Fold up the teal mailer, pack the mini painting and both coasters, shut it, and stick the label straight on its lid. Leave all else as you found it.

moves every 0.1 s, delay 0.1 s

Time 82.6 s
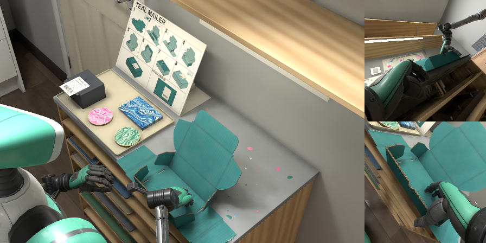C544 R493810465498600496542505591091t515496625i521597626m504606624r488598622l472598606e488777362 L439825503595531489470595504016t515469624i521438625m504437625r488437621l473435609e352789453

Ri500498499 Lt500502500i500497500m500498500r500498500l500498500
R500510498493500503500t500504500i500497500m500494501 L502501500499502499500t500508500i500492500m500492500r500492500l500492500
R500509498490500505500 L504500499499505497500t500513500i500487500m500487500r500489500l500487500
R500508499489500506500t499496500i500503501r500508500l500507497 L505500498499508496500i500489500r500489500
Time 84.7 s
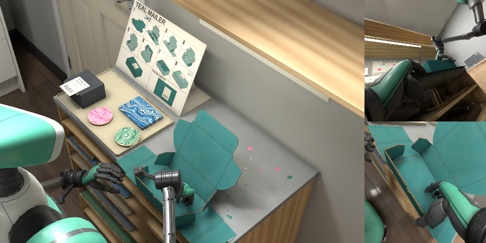C544 R494807466490597477541525588089t515497625i521595625m504606623r488593622l473591609e490774374 L447824504593519468482598507043t515482624i521424625m504424625r488423622l473422610e366788469

R498510495 L501485501
L500485501
L502487505501499502500l500499499
L503491512501497504500
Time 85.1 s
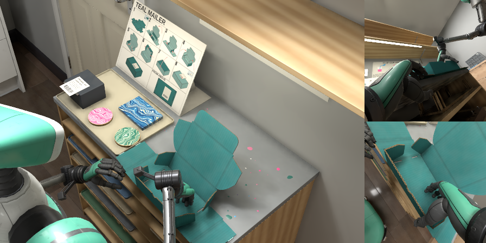C544 R494807466490597477541525588089t515497625i521595625m503607623r488593622l473591609e490774374 L448819504593519469482598507043t515482624i521424625m504424625r488424621l473422610e364789466

L504492516501496504500
L503492517502496505500e492497504
L503488515505496506500r499497501e487497503
L503483512507496507500
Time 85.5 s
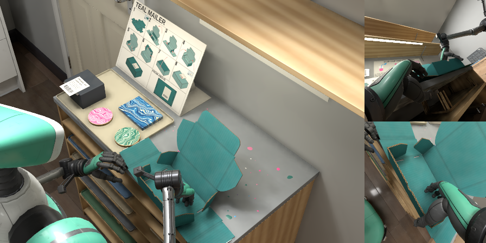C544 R494807466490597477541525587090t516497625i521595625m503607622r488593622l473591609e490774374 L449815510593525473476597508043t515483624i521424625m504424625r488425621l473421609e361788466

L504479510510496506500r498496501
L504478509511496506500r498496500
L506477507513495504500
L508476504516495502500
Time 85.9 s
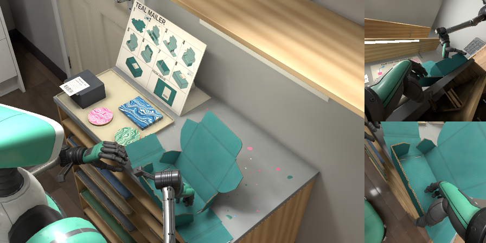C544 R494807466490597477542525587090t516497625i521595625m502608622r488593622l473591609e490774374 L450808514592536482467593518043t515483624i521424625m504424625r487424622l473421609e354787466

L510476503517495500500r499496500
L513477504517494499500
L515485503516492498500
L517491502515490496500r500499500e505504487
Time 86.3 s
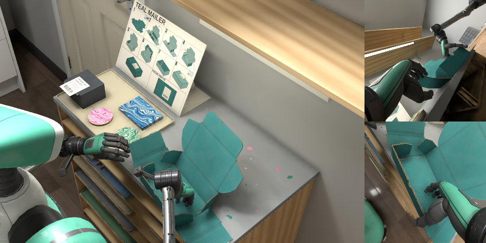C544 R494807466490597477542525587091t516496625i521595625m502609622r488593622l473591609e490774374 L453799516592540498463586536043t515483624i521424625m505425625r487422621l473421609e352787463

L518495501513488495500m499497501r501502500e509505484
L519496501513488495500r501503500e508504485
L515498501509491497500m499497501e506502490
Li500499500
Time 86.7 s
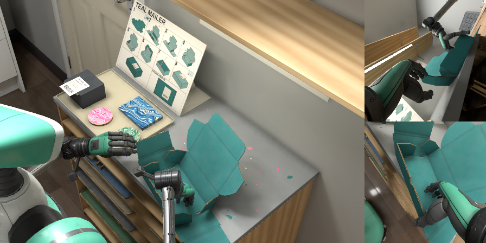C544 R494807466490597477542525587091t516496625i521595625m501609622r488593622l473591609e490774374 L459795518593532520462580547043t515483624i521425625m504425625r487422621l473421609e354789458

Lm500497501
hold
L502501500i500498500
R497511497496502504500 L503499497
R497510499496505504500 L505497493e494499500
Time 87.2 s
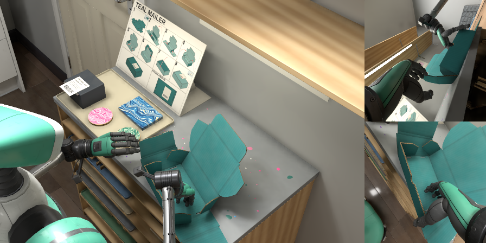C544 R494807466490597477542525587091t516496625i521595625m501609622r488593622l473591609e490774374 L461794518592530525462579548043t515483624i521424625m504424625r487423621l473421609e355789457

R497510500495507504500 L506496489m500497501e490498502
R497510501495508503500 L507496488e491498500
R497510501495508503500 L507496486e495499496
R497510501496508503500 L508496485i500501500
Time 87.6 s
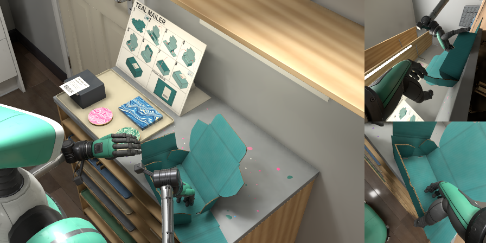C544 R494807468487597478550525583089t515496625i521595625m502607622r488593622l473591609e489775376 L463793514592530525461579548044t515483624i521423625m504424626r487423621l473421609e352788457

R497509500496508504500 L509497483
R497509500496508504500 L510498483
R498509500496506503500 L509498483m500498500e497500495
Rt500501500 L508499485e495499498
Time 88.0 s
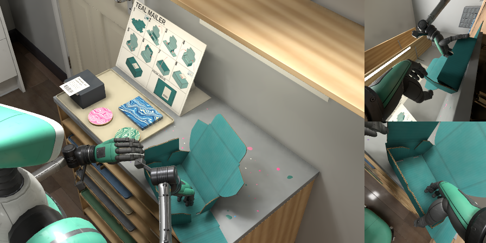C544 R493807469484597479559526577088t515496625i521595625m503604623r488593622l473591609e488775378 L466791508592530525461579548044t515483624i521424625m504423626r487423621l473421609e352788453

L502500497e497499503
L495502513m500499500e500499508
L490504523e501499511
L490506524e501499512
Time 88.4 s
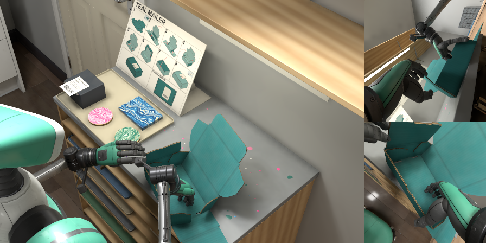C544 R493807470484597480561526575087t515497625i521595625m504603623r488593622l473591609e488776379 L466791506592530525461579548045t515483624i521424625m504422626r487423621l473421609e350788454

L490507522m500501500
L491509521
L491510519
L491511518
